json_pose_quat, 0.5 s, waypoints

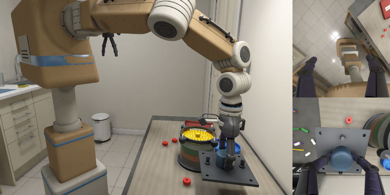R 245 -659 139, 0 1 -100, 79 61 1, 45, tips 0 -30 146, 0 31 146. L 327 117 444, 0 0 -100, 0 -100 0, 126, tips 0 75 146, 0 -74 147. Base. Camera -256 -869 467, 64 72 -25, 75 -67 -2
{"right": {"position": [0.245, -0.659, 0.139], "rotation": [0.000, 0.440, 0.898, 0.005], "gripper": 0.045, "thumb": [0.000, -0.030, 0.146], "index": [0.000, 0.031, 0.146]}, "left": {"position": [0.327, 0.117, 0.444], "rotation": [0.000, -1.000, 0.000, 0.001], "gripper": 0.126, "thumb": [0.000, 0.075, 0.146], "index": [0.000, -0.074, 0.147]}, "base": [0.000, 0.000, 0.000]}

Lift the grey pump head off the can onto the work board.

{"right": {"position": [0.245, -0.658, 0.053], "rotation": [0.003, 0.432, 0.902, 0.006], "gripper": 0.030, "thumb": [0.000, -0.008, 0.139], "index": [0.000, -0.002, 0.134]}, "base": [0.000, 0.000, 0.001]}
